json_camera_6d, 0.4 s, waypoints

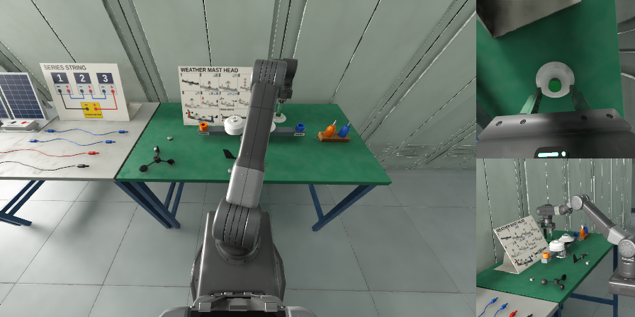R 245 -292 933, 0 65 76, 27 -73 62, 56. Base. Head 0 50. Camera 588, 0 -64 -77
{"arm": {"position": [0.245, -0.292, 0.933], "rotation": [-0.963, -0.206, 0.174, 0.270, -0.734, 0.623], "gripper": 0.056}, "base": [0.000, 0.000, 0.000], "head": [0.000, 0.871]}

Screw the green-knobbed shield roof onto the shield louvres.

{"arm": {"position": [0.244, -0.270, 0.957], "rotation": [-0.963, -0.206, 0.174, 0.270, -0.734, 0.623], "gripper": 0.056}, "base": [0.000, 0.000, 0.000], "head": [0.000, 0.871]}
